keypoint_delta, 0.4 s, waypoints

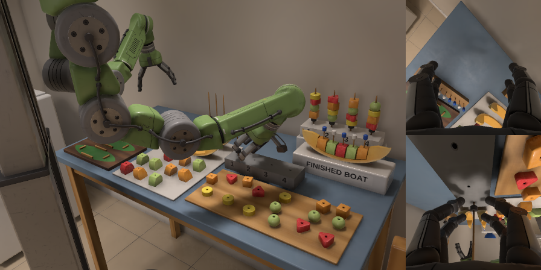R 94 511 957, -41 78 48, -72 4 -69, 36, tips 18 -23 147, 18 30 147, -18 23 146, -18 -23 146. L -228 408 1408, 8 98 19, 99 -10 7, 126, tips 18 74 147, 18 -74 147, -18 -74 147, -18 74 147. Base. Camera 583, -3 43 90, 100 8 0

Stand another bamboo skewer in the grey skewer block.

R431446580542523475539521500t500500500i500494499m500500500r500500500 L500500500 B500500500
